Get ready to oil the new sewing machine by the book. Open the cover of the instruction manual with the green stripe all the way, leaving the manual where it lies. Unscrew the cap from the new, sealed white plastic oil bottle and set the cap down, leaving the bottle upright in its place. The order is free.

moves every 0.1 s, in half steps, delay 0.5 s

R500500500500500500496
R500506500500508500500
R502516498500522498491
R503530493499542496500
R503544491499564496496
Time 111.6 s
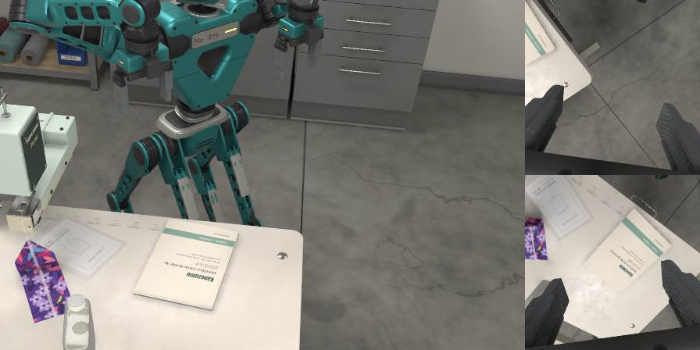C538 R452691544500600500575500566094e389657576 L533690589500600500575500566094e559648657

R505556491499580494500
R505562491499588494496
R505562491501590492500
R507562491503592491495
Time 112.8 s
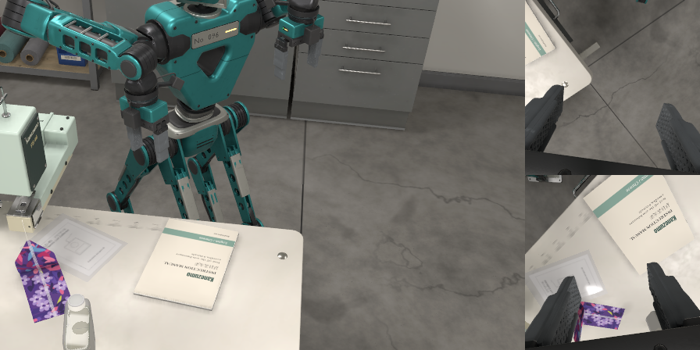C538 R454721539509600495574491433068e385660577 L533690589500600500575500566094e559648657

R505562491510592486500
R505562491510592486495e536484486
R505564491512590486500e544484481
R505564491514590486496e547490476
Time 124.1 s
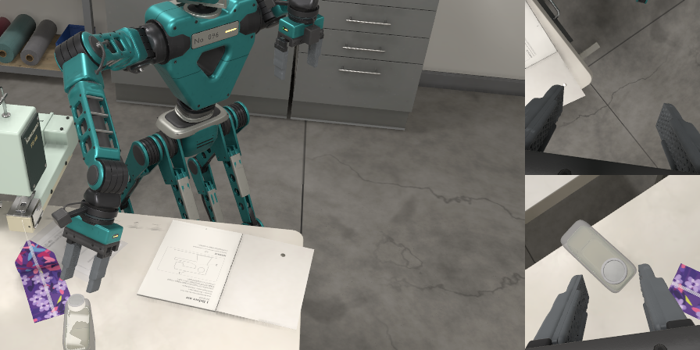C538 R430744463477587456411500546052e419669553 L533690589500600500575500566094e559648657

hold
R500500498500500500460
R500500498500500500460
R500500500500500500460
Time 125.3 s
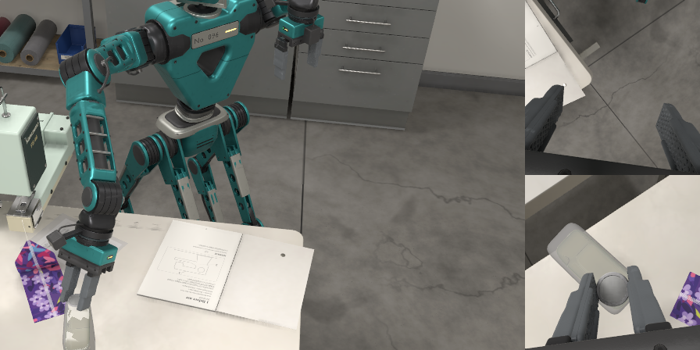C538 R428752460477587456411500546031e421677549 L533690589500600500575500566094e559648657

R517460516498486500500
R526462526498476500500e465466520
R536470535498468500500
R545476540498466498500
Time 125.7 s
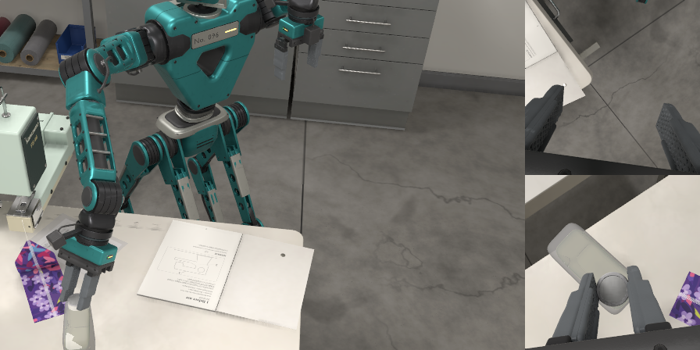C538 R428752460477587457411499546031e421677549 L533690589500600500575500566094e559648657

R547480543500464498500
R546484545500464500500
R545486544500464500500
R547486543500464500500
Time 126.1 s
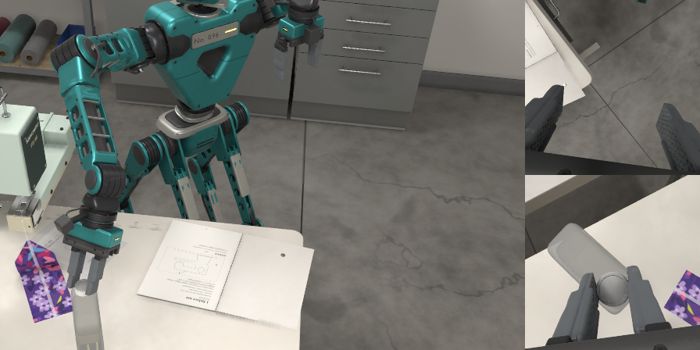C538 R432744464483587453406499534031e417671553 L533690589500600500575500566094e559648657

R547484543500464498500
R546486545500462498500
R548486545498462498500
R548486545498464500500
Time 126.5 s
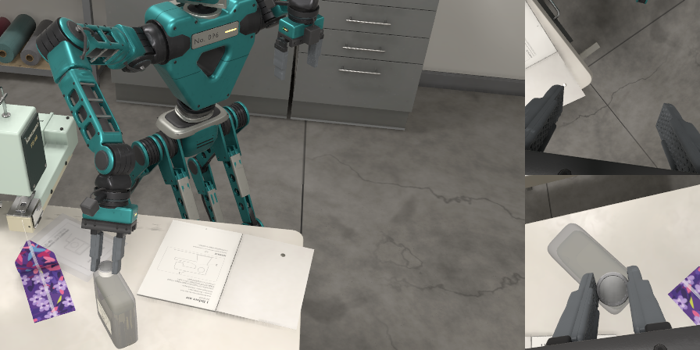C538 R442741473496587450400499507031e409665558 L533690589500600500575500566094e559648657

R548486545500464500500
R546486547500464498500
R546488547500464498500
R548488547500464498500
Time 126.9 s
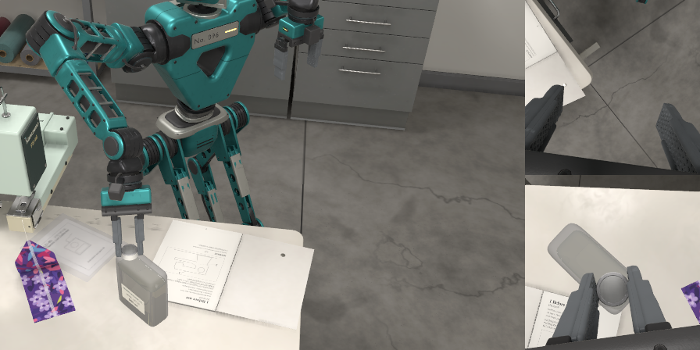C538 R453738483511587451403500478031e403663561 L533690589500600500575500566094e559648657

R548488547500464498500
R546488547500462498500
R544488548500462498500 L500502500498498500500
R546490547500464498500 L500512498495490505500
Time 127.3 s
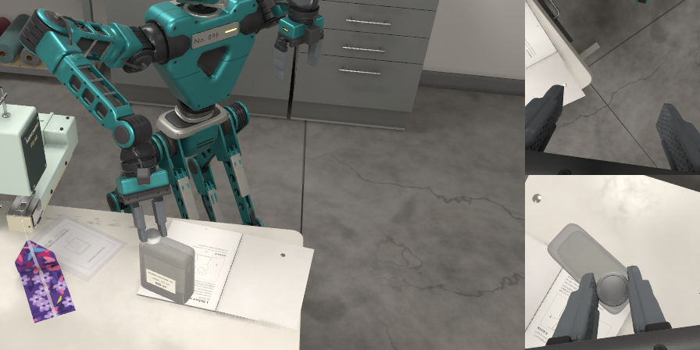C538 R463736493524587456412499452031e399663564 L533690589500600500575500566094e559648657

R546490549500464500500 L499526494491478509496
R546490549500464500500 L498548490484460517500
R546488547500464498500 L498568486477444524493
R544490548500464498500 L499578482477434532500e549522541
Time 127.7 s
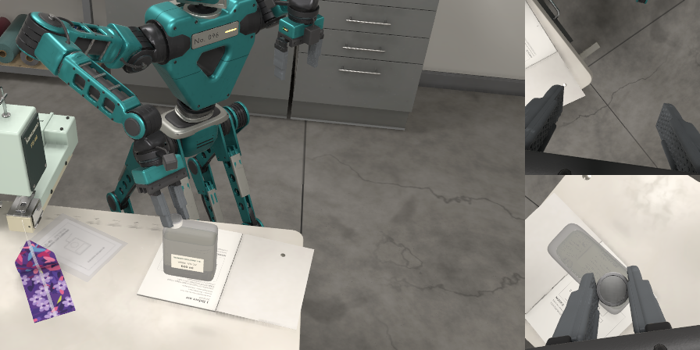C538 R474734504535587465430499429031e397665564 L533690589500600500575500566094e559648657

R544490550500464498500 L499582478478430540500e547526539
R544492550502464498500 L497584478479432546500e546534535
R544490550502462498500 L497584478481434549496e541536530
R544490548500462498500 L496582476486436553500e535540519
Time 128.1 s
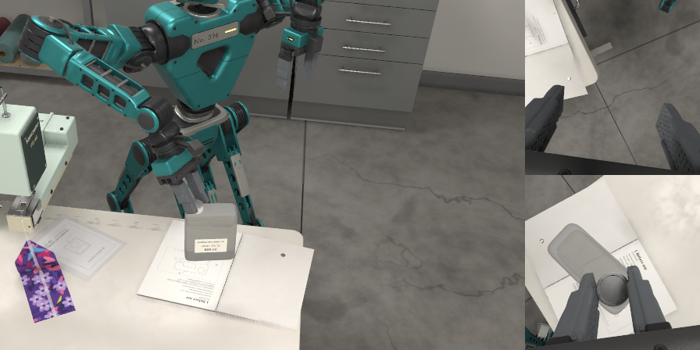C538 R484732514543587476452499412031e398666563 L533698587492599489557513581089e563650660

R542492548500464498500 L496580476489438556500
R542494548502464500500 L496580474492442562500
R544492548502464500500 L494578473494446566497
R542494546500466498500 L491570471496452563500
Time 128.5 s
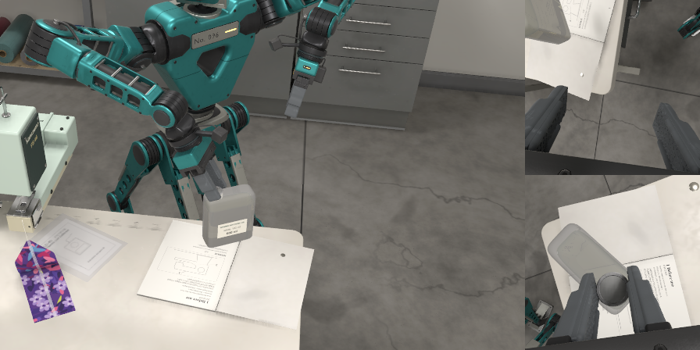C538 R494731525549587489479500402031e401667560 L532717583473590465502537593083e574656669

R535496543500470498500 L489560469497460559500
R525496532502476498500 L490544475499472545500
R517496520502484498500 L495526481498482529500
R508496511 L496510488498492514500
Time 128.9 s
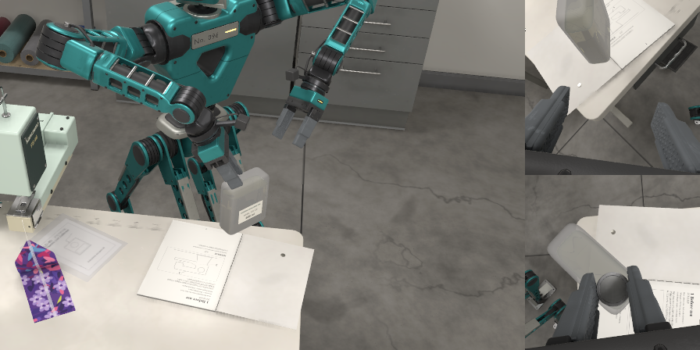C538 R504730536549587504508500400031e408667557 L531735577458571444445530578080e581666671

hold
L500500500500500500500
hold
R498498500502500500500 L498500500500500500497
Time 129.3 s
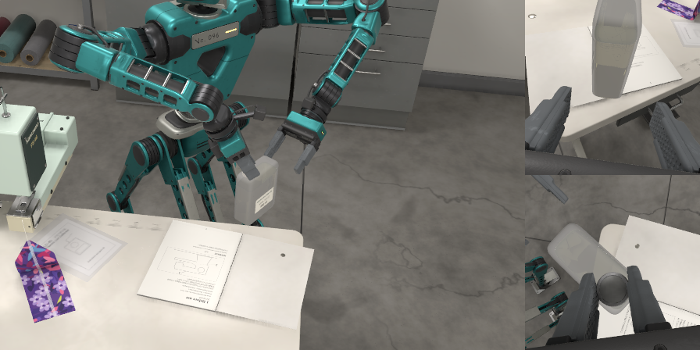C538 R511730544548587514528500404031e415666555 L529746571450552431420503560080e587683668

L495500493
L487502484
L479506469
L471508460
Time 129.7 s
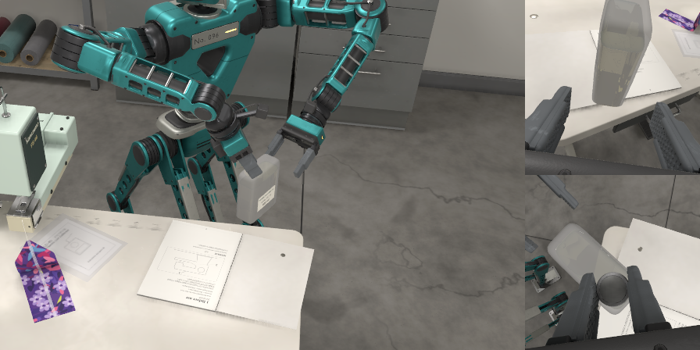C538 R512729544548587514530499405031e416666555 L529747570450550429418500558080e588687667

L469508454
R500496500 L468508452
L471504460
L477502469
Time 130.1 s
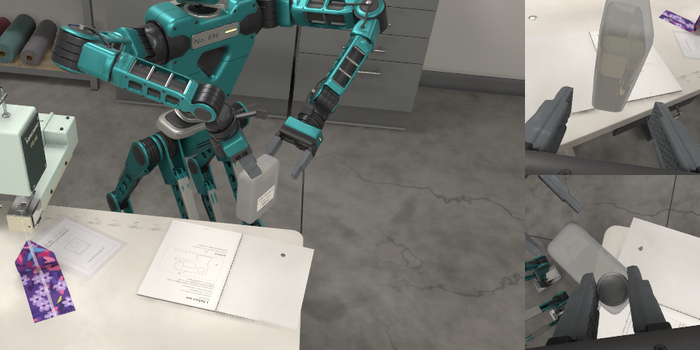C538 R512730544548587515530500405031e416666555 L527747568450550429418500558077e587687665

L485500480
L492500487
L497500494
hold
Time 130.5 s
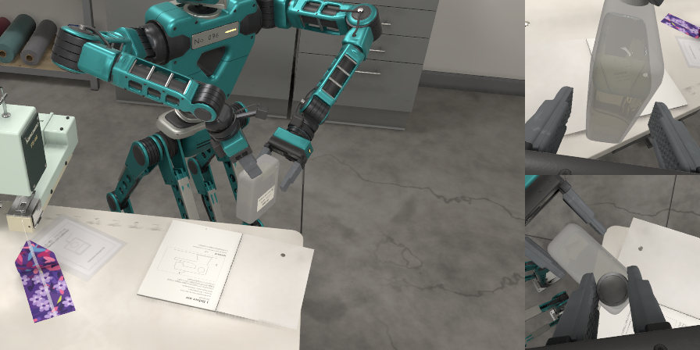C538 R512729544548587515530500405031e416666555 L520749558450550430419500558077e581688654

hold
L500500502500500498493
hold
L500498500500500500500
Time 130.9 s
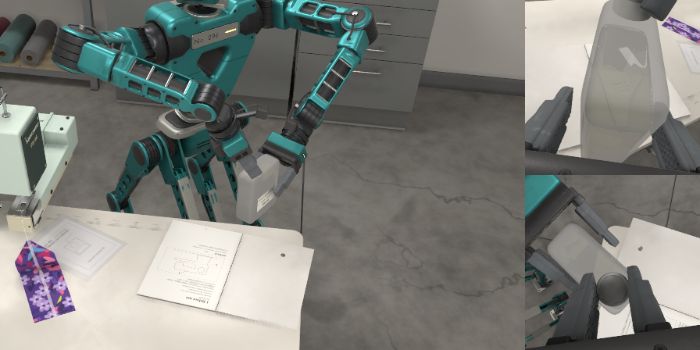C538 R512729544548587515530500405031e416666555 L517750553450550429419500558077e577688649

hold
L500500500500500500493
hold
L500500500500500500493
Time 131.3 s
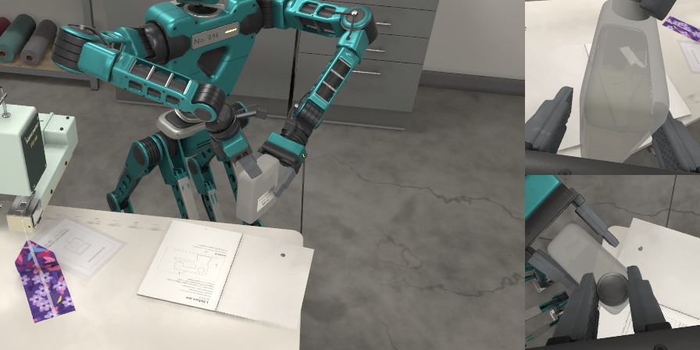C538 R512729544548587515530500405031e416666555 L517750553450550429419501558077e577687649

hold
L500498500500500500493
hold
hold
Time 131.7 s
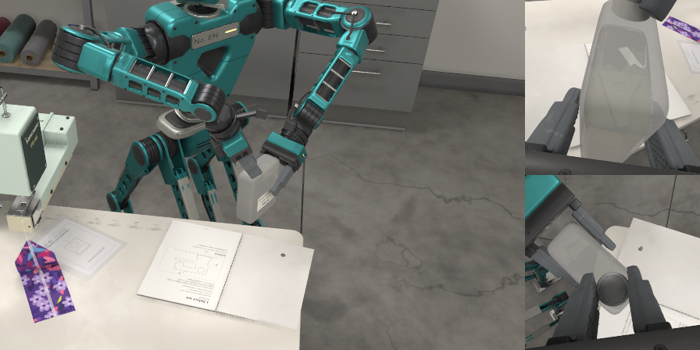C538 R512729544548587515530500405031e416666555 L517750553450550429419500558063e577687649

L500500500500500500493
hold
hold
R500500500500500500515
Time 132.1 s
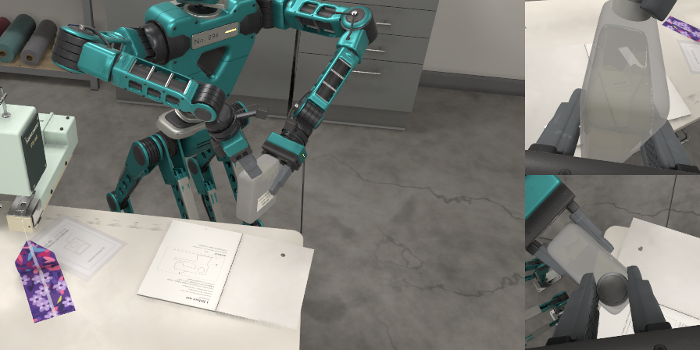C538 R512729544548587515530500405031e416666555 L517750553450550429419500558053e577687649

hold
hold
hold
R500494502500502500506
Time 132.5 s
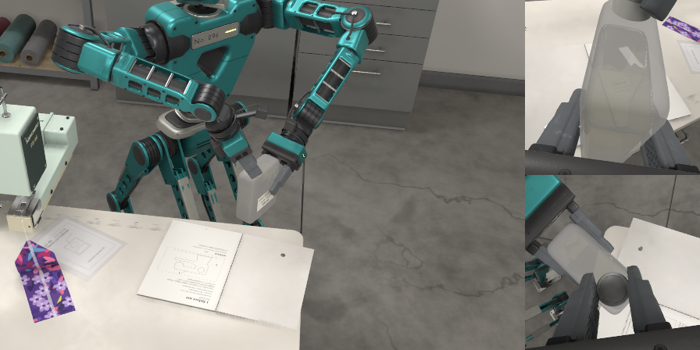C538 R512729544548587515530500405031e416666555 L517750553450550429419500558053e577687649

R500482502502504502500
R498472500509518507500
R498466500518538513500
R498470500525556518500e517466516
